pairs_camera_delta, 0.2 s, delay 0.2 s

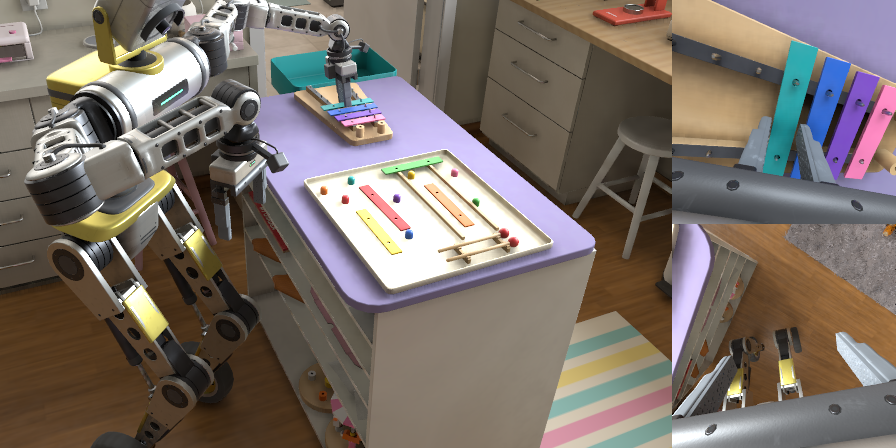R -160 -17 1237, -2 82 58, -40 52 -76, 110. L 25 -351 2043, 11 85 52, 40 44 -80, 29. Base. Camera 1719, 2 -82 -58

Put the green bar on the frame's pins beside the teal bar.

R: position x=+0 y=+0 z=+0 | L: position x=+16 y=-13 z=-41 rotation rx=+0.5 ry=-0.4 rz=+0.6 | base forward=+0 left=+0 turn_left=+0.0
